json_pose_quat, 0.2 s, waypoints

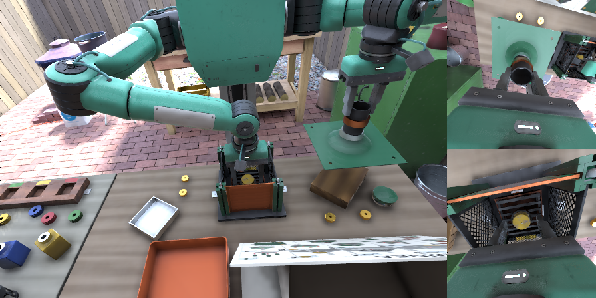R 475 5 890, 0 0 -100, 0 -100 0, 65. L 461 276 1085, 0 0 -100, 0 -100 0, 44. Base. Camera 912 -6 1392, -75 -8 -65, 0 99 -12
{"right": {"position": [0.475, 0.005, 0.890], "rotation": [0.000, -1.000, -0.001, -0.001], "gripper": 0.065}, "left": {"position": [0.461, 0.276, 1.085], "rotation": [0.002, 1.000, 0.002, -0.002], "gripper": 0.044}, "base": [0.000, 0.000, 0.000]}

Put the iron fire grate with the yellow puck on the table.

{"right": {"position": [0.475, 0.005, 0.877], "rotation": [0.000, -1.000, -0.001, -0.002]}, "left": {"position": [0.461, 0.276, 1.087], "gripper": 0.034}}
